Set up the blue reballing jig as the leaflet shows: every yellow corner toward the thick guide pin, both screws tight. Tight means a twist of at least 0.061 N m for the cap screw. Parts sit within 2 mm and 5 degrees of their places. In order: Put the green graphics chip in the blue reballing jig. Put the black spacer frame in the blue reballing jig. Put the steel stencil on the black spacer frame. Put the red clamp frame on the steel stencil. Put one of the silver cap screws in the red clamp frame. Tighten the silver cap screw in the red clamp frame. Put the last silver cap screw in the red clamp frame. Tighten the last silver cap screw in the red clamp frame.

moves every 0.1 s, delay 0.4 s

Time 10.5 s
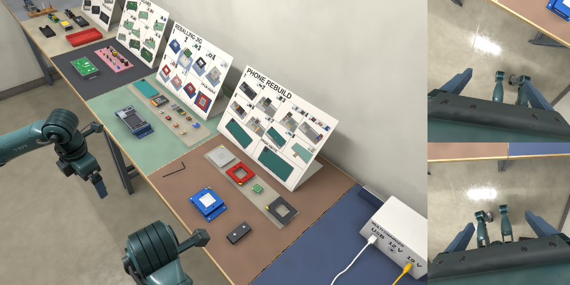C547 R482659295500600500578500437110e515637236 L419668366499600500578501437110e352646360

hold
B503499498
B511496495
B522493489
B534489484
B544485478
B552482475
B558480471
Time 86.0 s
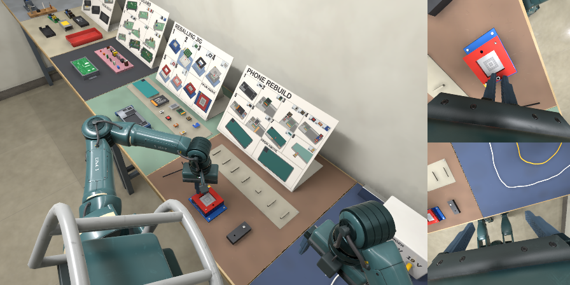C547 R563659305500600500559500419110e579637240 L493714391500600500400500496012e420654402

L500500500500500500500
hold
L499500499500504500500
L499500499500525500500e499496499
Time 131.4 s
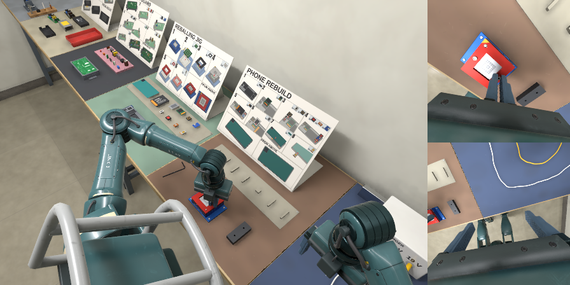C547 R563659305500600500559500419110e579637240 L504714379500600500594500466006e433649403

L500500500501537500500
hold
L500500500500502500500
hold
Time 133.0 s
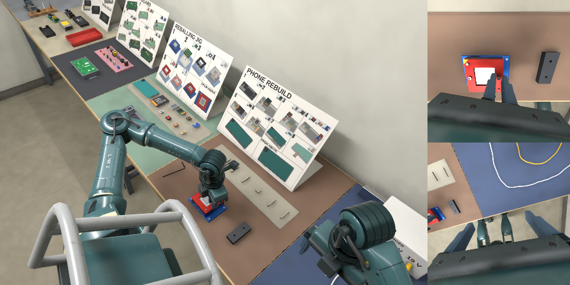C547 R563659305500600500559500419110e579637240 L504714379500600500555500416012e433650404

L500501500500439500500
L500500500500439500500
L500500500499439500500
L500500500499440500500e500496499
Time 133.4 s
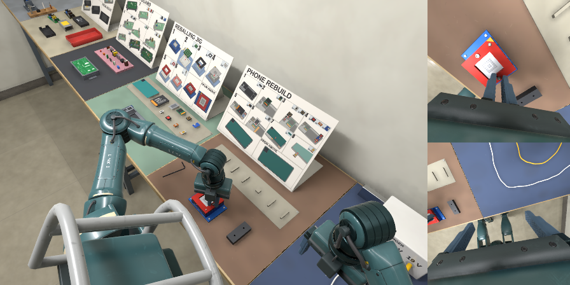C547 R563659305500600500559500419110e579637240 L503714379500600500599500488012e433649403

L500500500500440500500
L500499500500439500500
L500500500500439499500e499496499
L500500500499440499500
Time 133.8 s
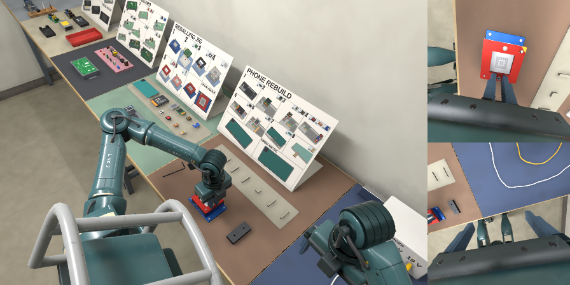C547 R563659305500600500559500419110e579637240 L504714379500600500573500569012e434648403

L500500500499440500500
L500500500499439500500e500495499
L500500500500439500500
L500500500500440500500
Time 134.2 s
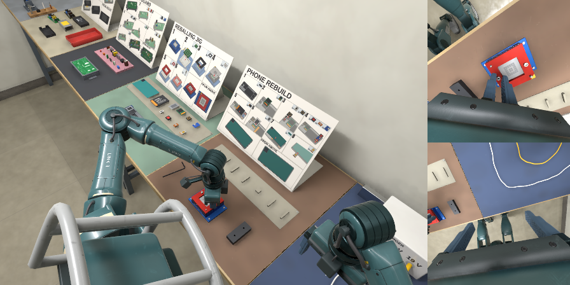C547 R563659305500600500559500419110e579637240 L503714379500600500505500600012e434646403

L500501500499440500500e501495498
L500500500499439500500
L500499500500440500500
L500500500500444500500
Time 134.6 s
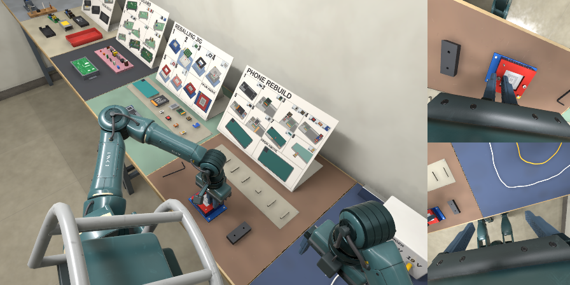C547 R563659305500600500559500419110e579637240 L504714379500600500420500560012e434645402

L500500500500464500500
L500500500499485500488
hold
L500500500500500500500
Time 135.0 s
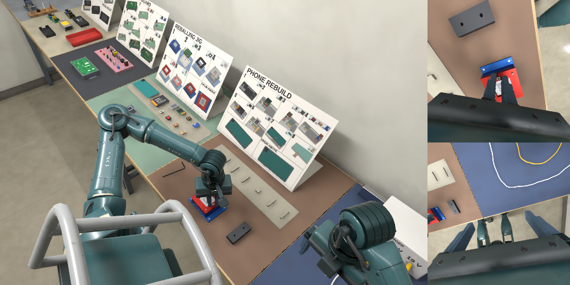C547 R563659305500600500559500419110e579637240 L503714379500600500402500478012e434643402

hold
L499500500500504500500e500497499
L499500500500524500500e499499500
L499500500501547500500
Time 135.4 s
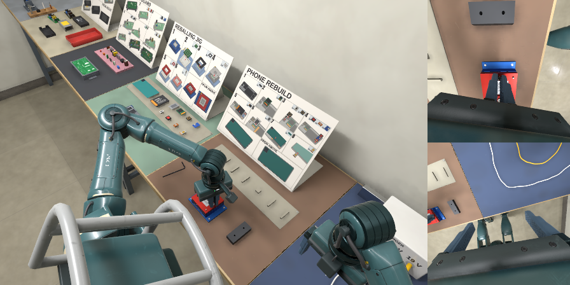C547 R563659305500600500559500419110e579637240 L504714379500600500410500456007e434643402

L499500500501558500500
L499500500501560501500e500503501
L499500500501561501500
L499500500501562501500
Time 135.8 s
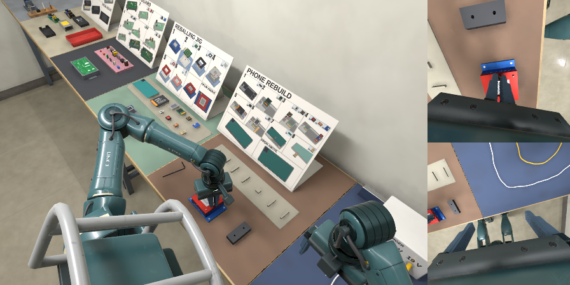C547 R563659305500600500559500419110e579637240 L504714379500600500402500478006e434642402

L499500500500561500500e498504501
L499500500500561500500
L499500500501561500500
L499500500501561501500e500502501
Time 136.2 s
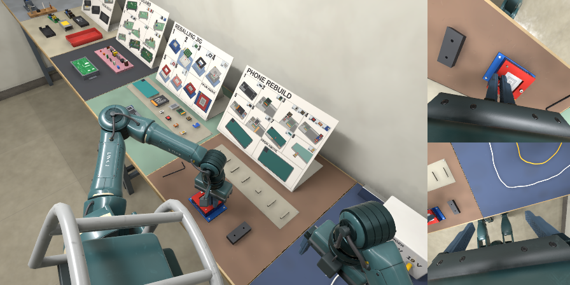C547 R563659305500600500559500419110e579637240 L504714379500600500414500551006e434644402

L499500500501561501500
L499500500501561501500
L499500500500561500500e498504501
L499500500500560500500
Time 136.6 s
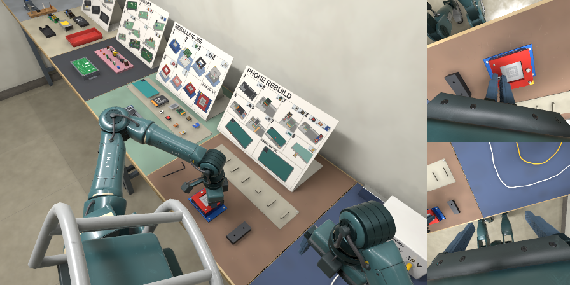C547 R563659305500600500559500419110e579637240 L504714379501600500495500600006e433646403

L499500500501560500500e500501500
L499500500501560500500
L499500500501561501500
L499500500501561501500e502501500
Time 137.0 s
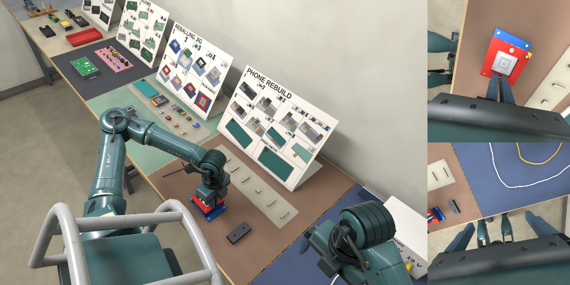C547 R563659305500600500559500419110e579637240 L504714379500600500573500568006e434648403

L499500500501560500500
L500500500501560500500
L500500500501561501500
L500500500501561501500e502500500
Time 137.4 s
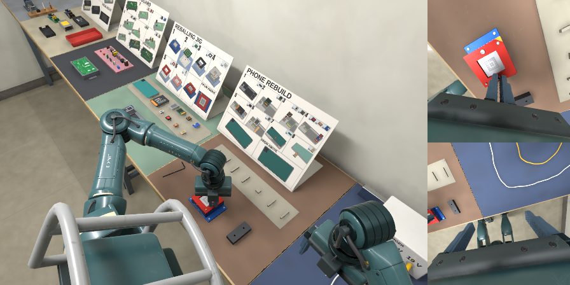C547 R563659305500600500559500419110e579637240 L504714379500600500599500487006e433649403

L500500500500561500500
L500500500500556500500
L500500500500536500500
L500500500501514500500
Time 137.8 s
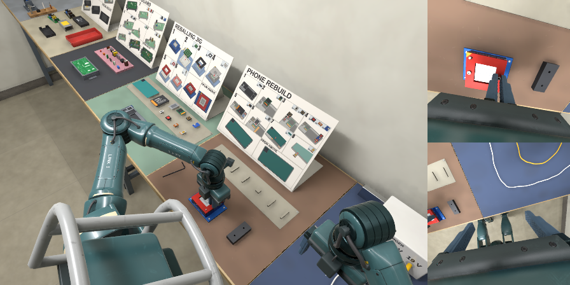C547 R563659305500600500559500419110e579637240 L504714379500600500554500416006e433650404

hold
L500500500500500500500
hold
hold
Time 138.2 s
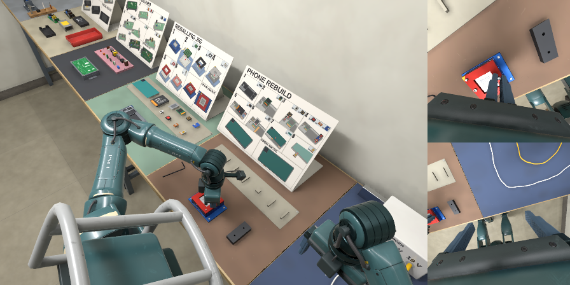C547 R563659305500600500559500419110e579637240 L504714379500600500493500400006e433651404

L500500500500500500515
L500500500500500500506
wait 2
L500500500500496500500
L500500500500476500500e501495499
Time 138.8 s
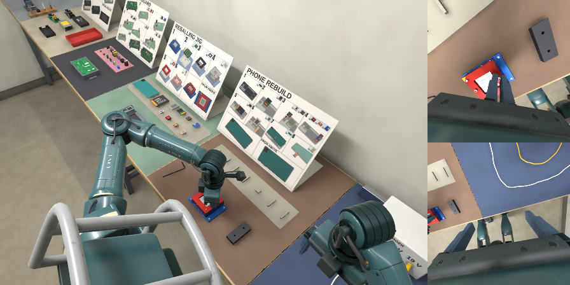C547 R563659305500600500559500419110e579637240 L504714379500600500492500400007e433651404

L500500500499454500500
L500499500499442500500
L499500500499439500500
L500500500500439500500e501496499
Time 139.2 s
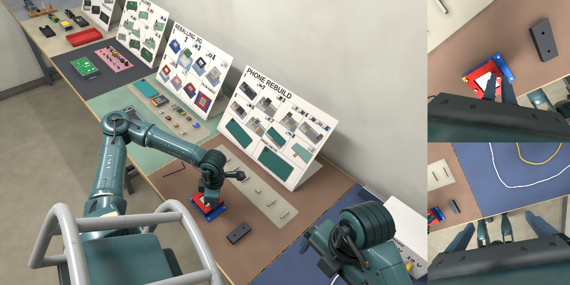C547 R563659305500600500559500419110e579637240 L504714379500600500494500400012e433651404

L500500500500440500500
L500500500499440500500
L500500500499439500500e500495499
L500500500499439500500
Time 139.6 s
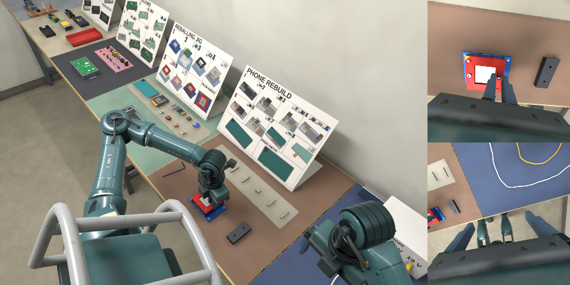C547 R563659305500600500559500419110e579637240 L503714379500600500564500423012e433650404

L500500500500439500500
L500500500500440500500
L500500500500440500500e501496499
L500500500500440500500
